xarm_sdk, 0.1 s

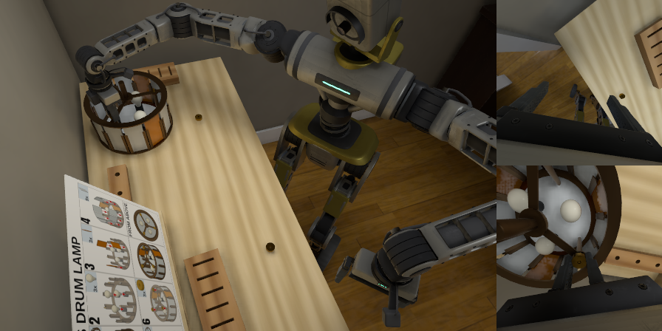R 375 -596 157, 0 0 -100, 23 97 0, 24. L 460 280 242, 0 0 -100, 13 -99 0, 110. Base. Camera 785 169 969, -50 -30 -81, -56 83 4
right.set_servo_cartesian([374.5, -595.8, 157.0, -179.8, -0.2, 166.7])
right.set_gripper_position(187)
left.set_servo_cartesian([460.2, 280.0, 242.2, 179.7, -0.1, 7.7])
left.set_gripper_position(850)
base.move(0.0, 0.0, 0.0)

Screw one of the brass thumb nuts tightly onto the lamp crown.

right.set_servo_cartesian([374.5, -595.8, 157.1, -179.8, -0.2, 140.5])
right.set_gripper_position(2)
left.set_servo_cartesian([460.0, 279.9, 242.4, 179.7, -0.1, 7.7])
